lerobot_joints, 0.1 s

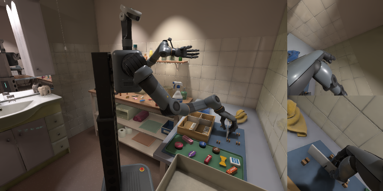R joints 34 12 -30 61 -11 -67 70, 701 -194 57, 6 -5 -100, 85 -52 8, 18, tips 17 30 124, 25 64 125, 6 64 124, -14 64 121. L joints 39 62 -10 137 -147 64 -21, 532 66 567, 59 -79 14, -79 -54 30, 96, tips 17 13 122, 29 -106 123, 6 -107 125, -18 -107 121. Torso joints 763. Base. Camera 32 -875 552, 13 94 -32, 99 -14 -1
{"right_j1.pos": 34.0, "right_j2.pos": 12.4, "right_j3.pos": -30.5, "right_j4.pos": 60.6, "right_j5.pos": -11.1, "right_j6.pos": -66.7, "right_j7.pos": 70.0, "right_grip.pos": 18, "right_thumb_x.pos": 16.9, "right_thumb_y.pos": 29.9, "right_thumb_z.pos": 123.6, "right_index_x.pos": 25.0, "right_index_y.pos": 64.0, "right_index_z.pos": 124.9, "right_middle_x.pos": 5.6, "right_middle_y.pos": 63.9, "right_middle_z.pos": 124.4, "right_ring_x.pos": -14.1, "right_ring_y.pos": 64.1, "right_ring_z.pos": 121.2, "left_j1.pos": 39.0, "left_j2.pos": 62.4, "left_j3.pos": -9.9, "left_j4.pos": 137.3, "left_j5.pos": -146.5, "left_j6.pos": 63.8, "left_j7.pos": -21.3, "left_grip.pos": 100, "left_thumb_x.pos": 16.8, "left_thumb_y.pos": 12.7, "left_thumb_z.pos": 122.0, "left_index_x.pos": 29.1, "left_index_y.pos": -106.0, "left_index_z.pos": 123.5, "left_middle_x.pos": 5.6, "left_middle_y.pos": -106.9, "left_middle_z.pos": 124.6, "left_ring_x.pos": -18.0, "left_ring_y.pos": -107.0, "left_ring_z.pos": 121.0, "t1.pos": 763.3, "forward.pos": 0.0, "left.pos": 0.0, "turn_left.pos": 0.0}

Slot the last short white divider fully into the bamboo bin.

{"right_j1.pos": 33.9, "right_j2.pos": 12.2, "right_j3.pos": -30.7, "right_j4.pos": 60.0, "right_j5.pos": -11.4, "right_j6.pos": -66.2, "right_j7.pos": 70.5, "right_grip.pos": 19, "right_thumb_x.pos": 17.0, "right_thumb_y.pos": 29.9, "right_thumb_z.pos": 123.9, "right_index_x.pos": 25.0, "right_index_y.pos": 63.6, "right_index_z.pos": 125.0, "right_middle_x.pos": 5.6, "right_middle_y.pos": 64.1, "right_middle_z.pos": 125.1, "right_ring_x.pos": -14.0, "right_ring_y.pos": 64.8, "right_ring_z.pos": 121.2, "left_j1.pos": 39.0, "left_j2.pos": 62.4, "left_j3.pos": -9.8, "left_j4.pos": 137.3, "left_j5.pos": -146.5, "left_j6.pos": 63.8, "left_j7.pos": -21.3, "left_grip.pos": 100, "left_thumb_x.pos": 16.8, "left_thumb_y.pos": 12.6, "left_thumb_z.pos": 122.0, "left_index_x.pos": 29.1, "left_index_y.pos": -105.9, "left_index_z.pos": 123.5, "left_middle_x.pos": 5.6, "left_middle_y.pos": -106.9, "left_middle_z.pos": 124.6, "left_ring_x.pos": -18.0, "left_ring_y.pos": -107.0, "left_ring_z.pos": 121.0, "t1.pos": 763.3, "forward.pos": 0.1, "left.pos": 0.0, "turn_left.pos": 0.0}
